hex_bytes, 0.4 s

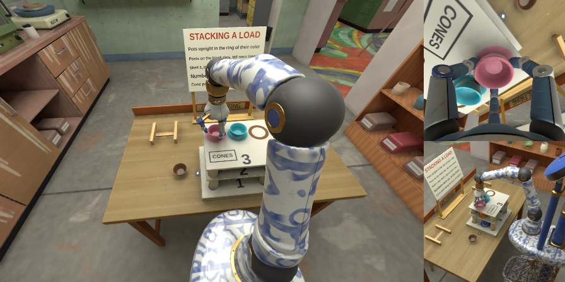R 17 482 479, 0 100 1, -36 -1 93, 60, tips 0 -38 146, 33 19 146, -33 19 146. Base. Head -6 49. Camera 738, 0 75 66, 100 0 0

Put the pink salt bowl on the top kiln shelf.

80480280E800800800AA780075B82B8E586A84171C874845800800800800800
